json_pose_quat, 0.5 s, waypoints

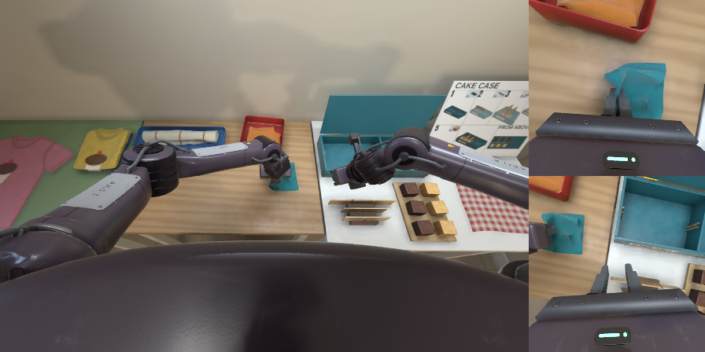R 433 -253 160, 37 0 -93, 24 -97 9, 30. L 513 -41 22, 36 0 -93, 3 -100 2, 4. Base. Head 0 62. Camera 120 -3 756, 47 0 -88, 0 -100 0
{"right": {"position": [0.433, -0.253, 0.160], "rotation": [0.023, 0.974, 0.125, 0.187], "gripper": 0.030}, "left": {"position": [0.513, -0.041, 0.022], "rotation": [0.005, 0.983, 0.018, 0.183], "gripper": 0.004}, "base": [0.000, 0.000, 0.000], "head": [0.000, 1.082]}

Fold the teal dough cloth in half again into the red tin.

{"right": {"position": [0.433, -0.253, 0.161], "rotation": [0.020, 0.974, 0.126, 0.188]}, "left": {"position": [0.514, -0.040, 0.045], "rotation": [0.006, 0.983, 0.020, 0.180], "gripper": 0.001}, "base": [0.000, 0.001, 0.000], "head": [-0.001, 1.081]}
